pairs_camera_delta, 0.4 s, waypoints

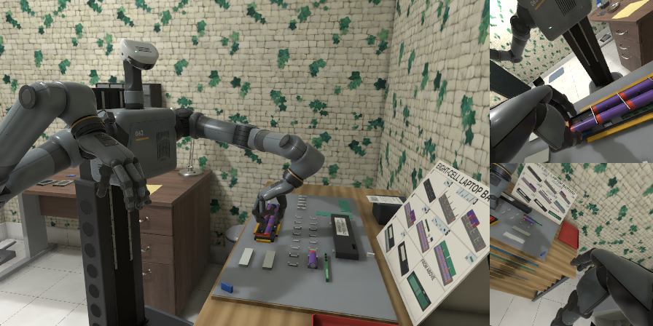R -258 68 693, -2 98 21, 89 11 -44, 96, tips 17 -13 122, 29 106 123, 6 107 125, -18 107 121. L 78 172 1016, -1 97 23, 100 2 -1, 29, tips 17 -24 123, 26 -69 125, 6 -70 124, -13 -41 66. Base. Camera 461, 2 -98 -22

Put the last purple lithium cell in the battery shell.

R: position x=+0 y=+0 z=+0 thumb thumb_x=+0 thumb_y=+0 thumb_z=+0 index index_x=+0 index_y=+0 index_z=+0 middle middle_x=+0 middle_y=+0 middle_z=+0 ring ring_x=+0 ring_y=+0 ring_z=+0 | L: position x=+19 y=-5 z=-28 rotation rx=+0.2 ry=-29.0 rz=-6.5 grip=+1 thumb thumb_x=+0 thumb_y=+0 thumb_z=+0 index index_x=+0 index_y=+0 index_z=-1 middle middle_x=+0 middle_y=+0 middle_z=+0 ring ring_x=+0 ring_y=+0 ring_z=+0
